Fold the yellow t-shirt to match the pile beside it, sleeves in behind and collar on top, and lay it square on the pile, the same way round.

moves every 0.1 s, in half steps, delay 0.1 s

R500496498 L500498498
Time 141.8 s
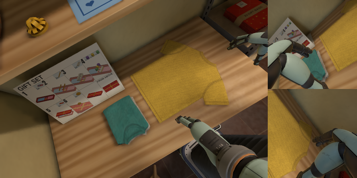C567 R581607318500600500437500578081t513490603i518589604m503590605e652605276 L525593249500600500563500422081t513510603i518411604m503410605e560608193

R500500498 L500500498
R500512498e500514500 L500510498e481514492
R502524498e500528502 L500522498e470530488
R500534498e498542502 L500534498e473540493
R500542498e498546502 L500544498e470544486
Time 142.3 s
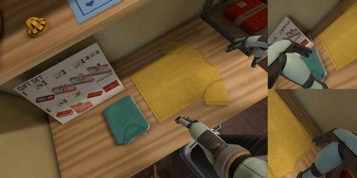C567 R581614318500600500437500578081t513490603i518589604m503590605e652610276 L525600249500600500563500422081t513510603i518411604m503410605e554613191

R500550498e502548500 L500552498e468548478
R500544498500500500500e500546500 L500546498e487546494
R502536498e496544501 L500538498e501544508
R502538498e496544501 L502538498e493544503
R500540498e498544502 L502540498e486542499
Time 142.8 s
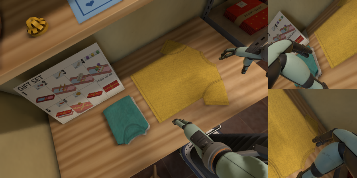C567 R581627318500600499437501578081t513490603i518589604m503590605e652623276 L525614249500600500563500422081t513510603i518411604m503410605e550626188

R500536498e493544503 L500536498e493542507
R500538498e496546501 L500538498e495544507
R500540498e496546501 L500540498e499544508
R502538498e493546503 L500536498e510546514
R502536498e493546503 L502536500e521546520
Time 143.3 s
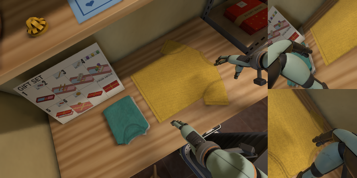C567 R581639318500600500437501578081t513490603i518589604m503590605e651637276 L525625250500600500563500422081t513510603i518411604m503410605e549639190

R500538498e493546503 L502542500498500500500e523546520
R500538498e493546503 L500546500496500497500e517546515
R500536498e493546503 L498550502496500497500e507546507
R500528498e490544508 L498548502496500497500e510544512
R500518498e489540514 L500536500e523540529
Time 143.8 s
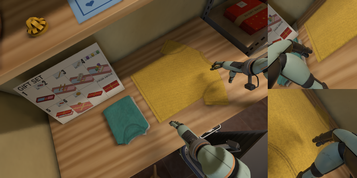C567 R581648318500600500437501578081t513490603i518589604m503590605e649650277 L525637250502600497563496422081t513510603i518411604m503410605e554652194

Re494522513 L502516500e516522521
Le501506506
L503496496500500500500
hold
hold
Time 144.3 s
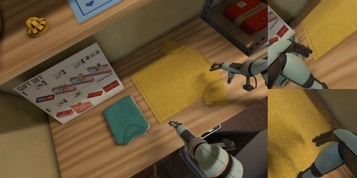C567 R581649318500600500437500578081t513490603i518589604m503590605e648653279 L525640250503600497563496422081t513510603i518411604m503410605e557655197

R500500498 L498500500m500501500
R501500492500502500500t500506501i500494501m500494500 L493504505t500494501i500506501m500506500e470500486
R503502482t500511501i500489501m500488500 L490508510500502500500t500489501i500511501m500512500e448500476
R502502476500504500500t500511501i500488501m500488500 L486510512500504500500t500489501i500512501m500512500e429498468
R503504472500504500500t500512500i500489500m500488500e511502494 L481512513502504500500t500488500i500511500m500512500e416494462
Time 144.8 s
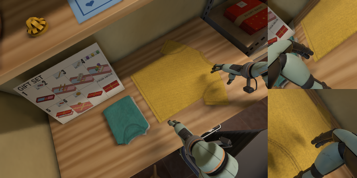C567 R582650314500600500439500579065t513500605i518578606m503578605e649653276 L522642253502600496561496421065t513500605i518422606m503422605e547655193

R502504470500504500500t500511500i500489500m500488500e518500503 L479514516502506500500t500488500i500511500m500512500e412488461
R504506468500504500500t500512500i500489500m500488500e512504492 L478514518502506500500t500488500i500511500m500512500e425484468
R504506466500506500500t500513500i500489500m500488500e506506479 L478514520502506500500t500487500i500511500m500512500
R505506464500506500500t500501500i500499500m500498500e504506476 L478516520502506500500t500499500i500501500m500502500
R505504464500506500500t501511499i500493499m500497499e508504487 L476516522504506501500t500489498i500507499m500503499
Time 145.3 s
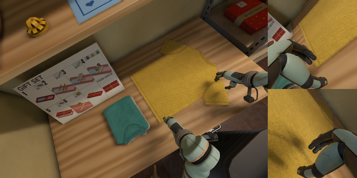C567 R582652306500600500443500582038t513514605i518564606m503564605e652654273 L516646258501600497557497418037t513486605i518436606m504436605e530651186

R505506464500506500500t500500499i500497500m500498500e511502496 L476516522504506501500t499500500i500503500m500502500
R505506464500506500500t500504500i500495500m500495500e508504489 L476516522502506500500t500496500i500505500m500505500
R505506464t500502500m500496500 L476516522502506500500t500499500i500501500m500501500
R504506466498504500500t501514498i500491498m500496499 L478516520502506500500t502481495i500512497m500505498
R504504468498506500500t500501500i500499500m500498500 L480516519502504502500t500499500i500501500m500502500
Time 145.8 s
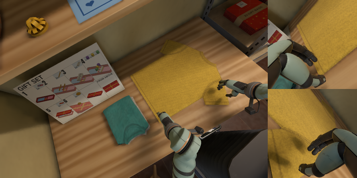C567 R583654296500600500448500585023t513523604i518557605m504560605e654656268 L509652265501600498552498415021t513475603i518444604m504440604e523648184

R504504470500506500500t500507499i500494499m500497500 L482514519504504501500t500493499i500506499m500503500
R503504472500504500500t499495501i500504501m500500501 L483512517502504500500t499508502i500495501m500500501
R504502476500502500500 L485508514502504500500
R506502481500502500500 L488506510502504500500
R502500488m500501500 L493504505
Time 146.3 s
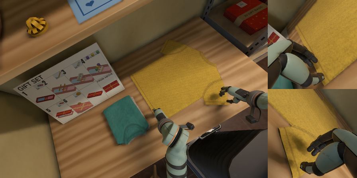C567 R584655289500600501451499587027t513520604i518560605m504559606e654657262 L504656269501600499549499413027t512480604i518441605m504441605e520646184

hold
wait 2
R502498498
hold
R505498497 L504494499
hold
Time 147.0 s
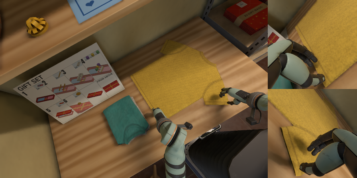C567 R584655289500600500450500587028t513519604i518560605m503560605e654657262 L504655269501600500549499413028t512481604i518441605m504441605e520646184

hold
hold
R502504502502502500500 L502504500502500502500
R503510505502502502500 L504512501503500505500
R505512505504500503500 L506514501506500503500
R506512503504500503500e525492527 L506512501506500503500
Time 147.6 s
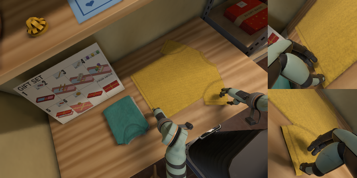C567 R584658290499600502451498587028t513519604i518560605m503560605e658656264 L505658270499600502549502413028t512481604i518441605m504441605e521647183

L504506501
R502500500
R502498500
hold
hold
hold
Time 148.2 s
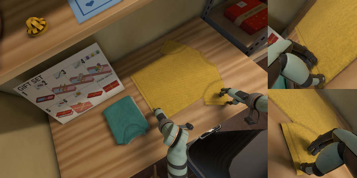C567 R585659290498600503451497587028t513519604i518560605m503560605e660655266 L505659270498600503549504413028t512481604i518441605m504441605e521647182

L502498498
R500500498 L500502498
R500504498 L500504498
R502504500 L502502500
R502502500 L502502500
R502502498 L500502500
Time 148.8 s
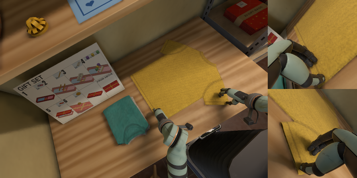C567 R585660290498600503451497587028t513519604i518560605m503560605e661655267 L505660270498600503549504413028t512481604i518441605m504441605e522647181

R502502498 L500504498
R500502500
Lm500499500
R500502500
Rt498498500 L500502500
hold
Lm500499501
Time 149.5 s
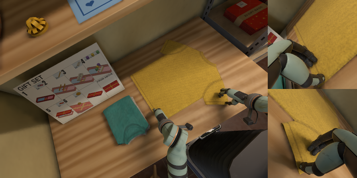C567 R585660290498600502451497587028t513520604i518560605m503560605e661655267 L505660270498600503549504413028t513481604i518440605m504440605e521647181

Lt501500501
Rt498498501
Ri500499500
Rt498500501i500497500m500498500 Lt500498500i500501500m500502500
R500502502t499504500i500494500m500495500 L500502502t500494500i500504500m500505500
R499502504t499505500 L499502504m500506500
R499502506i500494500m500495500 L499502504i500504501m500506500
R499500506t500505500i500494500m500495500 L497502504t500495500i500504501m500506500
R497500504t500505500i500494500m500495500 L497502504t500494500i500505500m500506500
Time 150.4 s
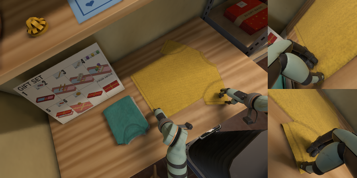C567 R584660291498600502451497587017t513523605i518553606m504554605e661655268 L505660271498600503549504413017t512476605i518445606m504447606e521647182

R497500504t500505500i500494500m500495500 L497502504i500507500m500506500
R497502506t500506500i500493500m500494500 L497504504t500494500i500507500m500506500
R497502506t500506500i500493500m500494500 L497504504t501493500i500506500m500506500
R497500504t500506500i500493499m500494500 L499502504t501493499i500507499m500506499
R497502506t500507500i500493498m500494500 L499502506t500493499i500507499m500506499
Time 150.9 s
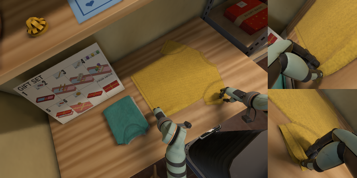C567 R584660292498600502451497587004t512529605i518545606m504547606e660655268 L504660272498600503549504413004t512470605i518453606m504454606e521647183

Rt500507499i500494498m500494499 L499504504t500492500i500507499m500506500
Rt501503499m500494499 Lt500497499i500506498
R500502500t501511496i499494498m500497498 L500504500t501490497i499506498m500503498
R500500500t503527488i497484492m501493495 L500504500t503473488i498518492m501510494
Rt506540477i496476486m501489492 Lt506459477i496526486m501514491
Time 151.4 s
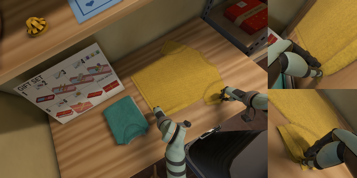C567 R583660293498600502451497587000t512531605i518542605m504541605e659655269 L504660273498600503549504413000t512470606i518457606m504458606e521647184

Rt507543473i496472483m501487492 L500502498t507454471i496530482m501516491
R502500500
Rt507540473 Lm501516490
hold
Ri496473483m501486492
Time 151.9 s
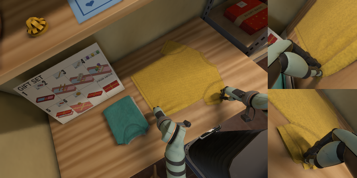C567 R583660293498600503451497587000t511535604i518541605m503541605e660655269 L504660273498600503549504413000t512469606i518458605m503459606e521647184

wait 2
R500482500t508539474 L500494500498500498500
R498464502498500498500 L500486500496502497500
R497458506496500497500m501485491 L500480500496502497500
R494456509496500497500 L498476502496500497500t508463474m502516490
R494458513 L499476504496500497500
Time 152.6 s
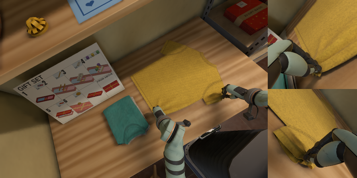C567 R582652294500600500451500587000t511539603i517535603m503542606e649656263 L503657273500600500549500413000t511460603i517465603m503459606e519646187

R491460517498500498500t508535475 L499478506496500499500t508463475
R488460520496500497500e432492492 L499480508496500499500
R487462524496500497500e436488504 L497480507496500497500
R485464528498500498500e443486512 L497480507496500497500
R484466530498500498500e446484516 L497482507496500499500
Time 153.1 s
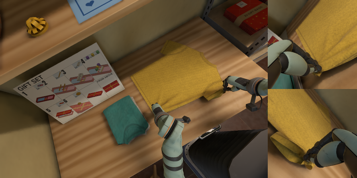C567 R579642301502600497451504587000t511539603i517535603m503543606e632654262 L502652275502600497549496413000t511460604i518464603m503458606e518644192

R484468532496500497500e448482519 L496482509496500499500
R482472533e447480512 L496484511496500497500
R479474535498500500500 L494486513496500497500
R479478537498500500500 L494488511
R481480539498502498500t508534476 L494488511496500499500
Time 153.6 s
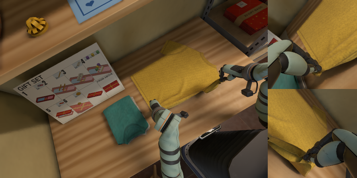C567 R574636309503600493451508587000t511540603i517535603m503543606e617648265 L501649278504600493548492413000t511460604i518464603m503458606e516641198

R481484537498502498500 L496490511
R488490522 L499492508
L502496500500500500500
hold
L502496498
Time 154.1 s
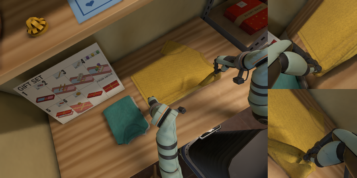C567 R570634316505600492452509587000t511541603i517535603m503543606e614645269 L500648280505600492548490413000t511460604i517464603m503458606e515640200

hold
R502498500
hold
R499496508498498500500 L500494502498500500500
R488496522496498499500e500490535 L497492507498498500500
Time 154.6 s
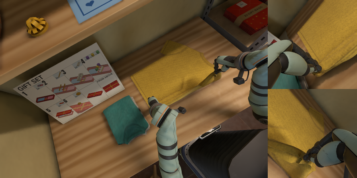C567 R570634316505600492451510587000t511541603i517535603m503543606e613645270 L499647280505599491548490413000t511460604i517465603m503458606e515639201

R480498533496500499500e506486556 L494492513496498497500
R478498541496500497500e514484568 L493494515
R478500543496500497500e519480573 L493496515496500499500
R478504541496500499500e522480567 L494498513496500499500
R479508539e524478566 L496502511496500497500
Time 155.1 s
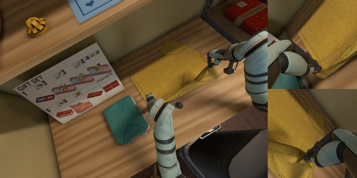C567 R563635327508599487451515586000t511541603i517535603m503543606e616640286 L497647284507599487549486414000t511460604i517465603m503458606e514636206

R479510539498500500500e530474569 L496502511
R481514537496500499500e529472564 L494504511498500500500
R483518536496500499500 L494506511496500499500
R484522534496500499500 L496506509496500497500
R484522532 L496508509496500497500
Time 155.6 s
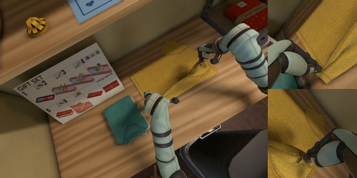C567 R558639337510598484452519586000t511541602i517535603m503543606e621633300 L495649288508598484549482414000t511460604i517465603m503458606e513634209

R485526528498498500500 L497510507496500497500
R485530524496498499500 L497510506
R488532520 L497512506498500500500
R490534519498500500500 L497514506496500499500
R493534515496500499500 L497514504496500497500i496521485
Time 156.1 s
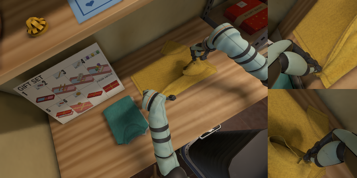C567 R554648344511598481452522585000t511541602i517535603m503543606e622630304 L494653290510598481548478415000t511460604i517465603m503458606e513633211

R494536511496500499500 L497514504496500497500
R497530507 L500512502
R500512502
Rm502483489 L502498498500500500500
hold
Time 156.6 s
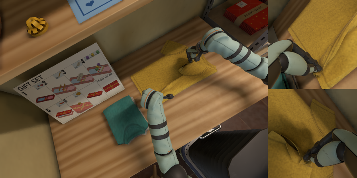C567 R553656347512597479452525584000t511541602i517535603m503543606e622630304 L494657291512597479548475416000t511460604i518465603m503458606e513633212

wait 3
R500496498
hold
Ri497480486
hold
hold
R502500498498500498500 L501500496498500500500
R502504498 L501504496
R501508496 L503506496
